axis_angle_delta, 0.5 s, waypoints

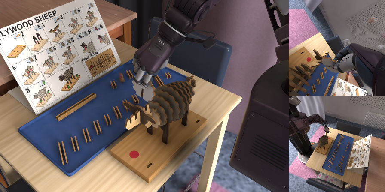R 357 64 281, 35 -5 -94, -3 100 -7, 2, tips 14 33 104, 17 48 104, 3 46 101, -8 34 55, -18 33 50. Base. Camera -8 492 712, 50 -57 -65, -75 -66 0

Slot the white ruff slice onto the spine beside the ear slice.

position: -0.7 0.5 -0.4; rotation: 0.49 0.63 0.61 0.4; gripper: 0.0; thumb: 0.0 0.8 -0.3; index: 0.0 -0.4 -0.2; middle: 0.0 -0.3 -0.1; ring: 0.0 0.0 0.0; little: 0.0 0.0 0.0
base: 0.0 -0.1 0.0
